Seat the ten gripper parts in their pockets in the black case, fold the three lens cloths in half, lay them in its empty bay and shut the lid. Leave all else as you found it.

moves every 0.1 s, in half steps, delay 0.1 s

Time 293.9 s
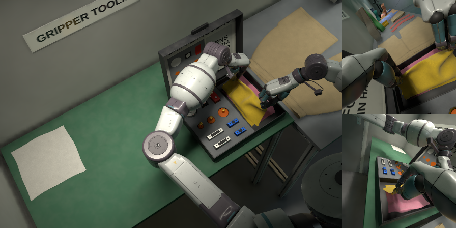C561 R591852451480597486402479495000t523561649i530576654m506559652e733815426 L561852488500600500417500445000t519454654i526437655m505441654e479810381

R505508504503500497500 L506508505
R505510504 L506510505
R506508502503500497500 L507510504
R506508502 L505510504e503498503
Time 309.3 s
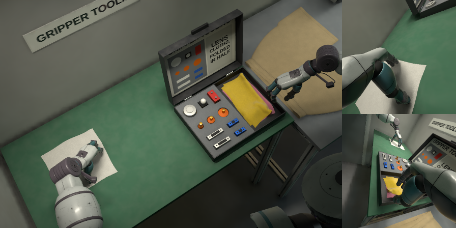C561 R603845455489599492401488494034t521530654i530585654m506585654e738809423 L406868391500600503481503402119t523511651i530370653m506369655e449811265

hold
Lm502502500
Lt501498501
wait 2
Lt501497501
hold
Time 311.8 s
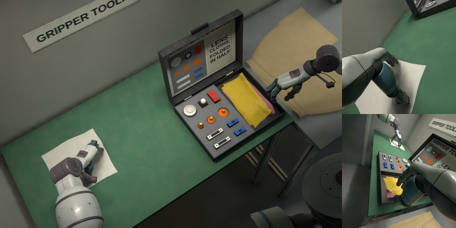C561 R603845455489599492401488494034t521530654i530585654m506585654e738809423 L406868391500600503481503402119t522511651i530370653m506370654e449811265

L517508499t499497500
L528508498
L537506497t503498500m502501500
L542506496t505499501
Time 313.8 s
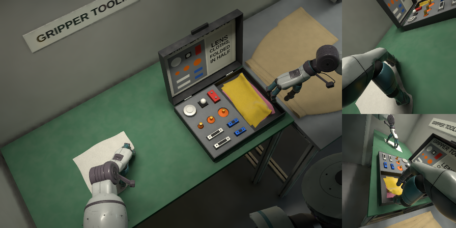C561 R603845455489599492401488494034t521530654i530585654m506585654e738809423 L443868387499600503480503402119t523511651i530370653m506370655e455806250

L541506495m500501500
L541506495t503498500
L542506494500500497500
L544506495
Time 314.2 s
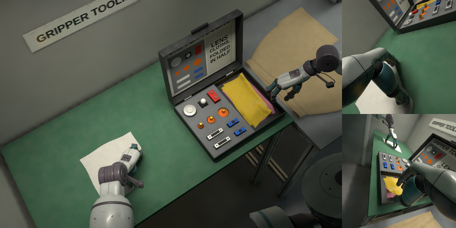C561 R603845455489599492401488494034t521530654i530585654m506585654e738809423 L451868386500600503480503402119t522510651i530370653m505370654e456805248

L541506495
L542506496
L541506495t504499501m502500500
L541506495
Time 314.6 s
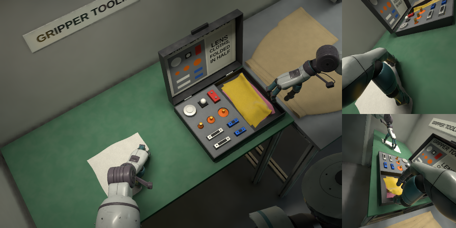C561 R603845455489599492401488494034t521530654i530585654m506585654e738809423 L460868385500600503480503402119t522510651i530370653m506370654e456804246

L542506494
L542506494
L541506495
L542506496500500497500
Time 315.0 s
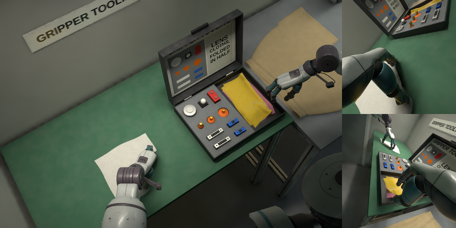C561 R603845455489599492401488494034t521530654i530585654m506585654e738809423 L467868384500600503480503402119t522510651i530370653m506370654e457803245

L542506496
L542506496
L541506495m501501501
L535506496
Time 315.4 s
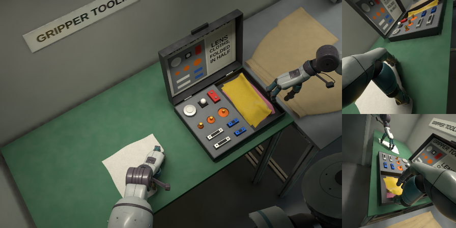C561 R603845455489599492401488494034t521530654i530585654m506585654e738809423 L474868384500600503480503402119t522510651i530370653m506369654e457803244

L527506496
L515506497
hold
hold
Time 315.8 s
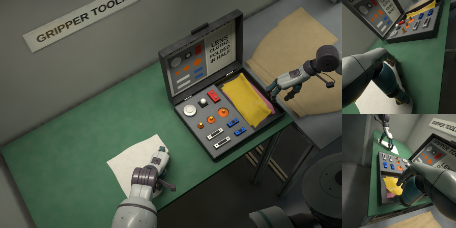C561 R603845455489599492401488494034t521530654i530585654m506585654e738809423 L478868383501600503480503402119t522510651i530370653m506370654e457802244

hold
hold
hold
Lm501501500
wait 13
Lm501502500
hold
hold
Lm501501501
hold
hold
hold
hold
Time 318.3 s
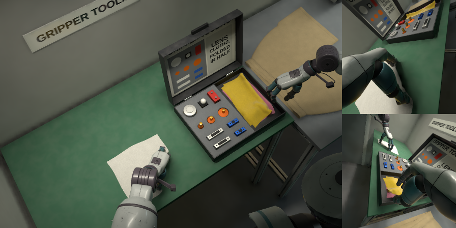C561 R603845455489599492401488494034t521530654i530585654m506585654e738809423 L478868383501600503480503402119t522510651i530370653m506370655e457802244

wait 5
Lm501501500
L500494500
L501482498
L498474499498496499500t500501501
L493472496498488499500t497504501m499499500
L478476495500482500500t496504500
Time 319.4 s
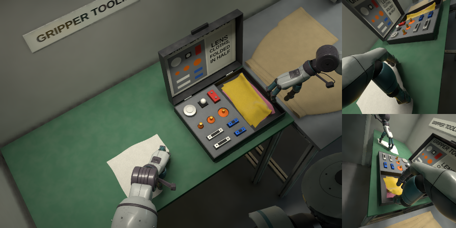C561 R603845455489599492401488494034t521530654i530585654m506585654e738809423 L478864383501600502482502402119t525510652i530370653m507371655e458802244

L462482492499478502500
L448488490500476500500
L439492488500474500500
L435494487500474500500e511498478
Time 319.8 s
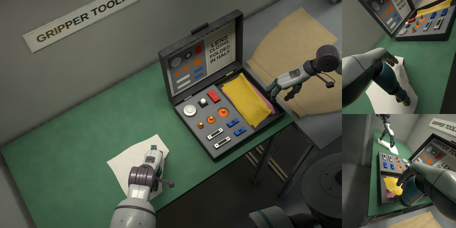C561 R603845455489599492401488494034t521530654i530585654m506585654e738809423 L467860381501600502501502400119t522514652i530370653m506370655e460800240

L438496487500474503500
L441500487500474503500
L439504485499474502500
L439508485500472500500
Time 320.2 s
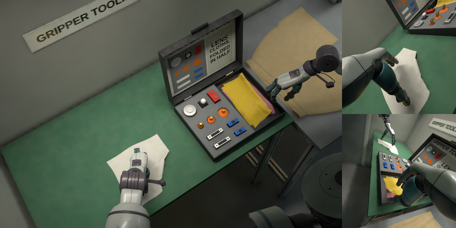C561 R603845455489599492401488494034t521530654i530585654m506585654e738809423 L456860378500600502517502402119t521514652i530370653m506370655e462799237

L441510487500472500500
L448514487500474503500e504502493
L459518489500474503500
L474520494499480502500
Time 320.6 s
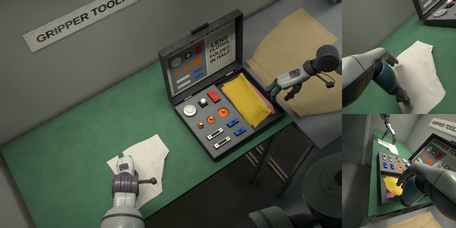C561 R603845455489599492401488494034t521530654i530585654m506585654e738809423 L444863375500600502539502408119t521514652i530370653m506370655e463798235

L487524497499490502500
L496522499
hold
hold
